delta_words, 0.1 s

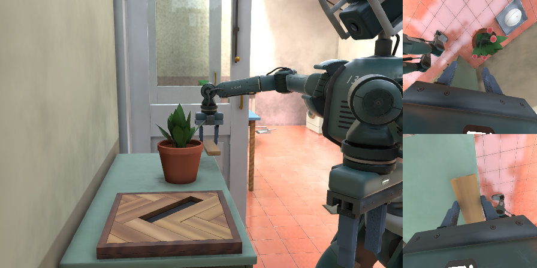R 30 351 1549, -1 100 -1, 99 1 13, 48. L 219 264 492, 0 100 0, -78 0 -62, 58. Base. Camera 433, 0 20 98, 100 0 0

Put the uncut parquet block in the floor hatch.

R right 30 up 11 near 41 ccw 3 close 10 L right 0 B500500500
